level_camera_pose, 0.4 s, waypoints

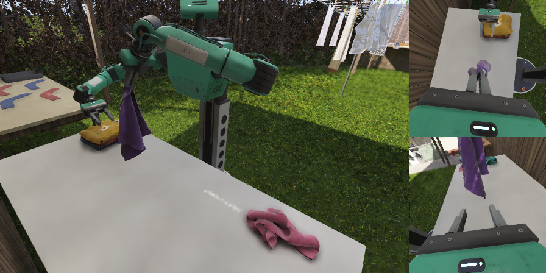R -468 449 927, 71 41 -58, -63 0 -77, 55. L -270 216 765, -48 84 23, 63 16 76, 7. Base. Camera 1461, 1 49 87, 100 -3 0
R383612482571541442437500423055 L433554441452584523563516576007 B500500500

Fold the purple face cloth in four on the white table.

L433554441451584523563516576007 B457613501
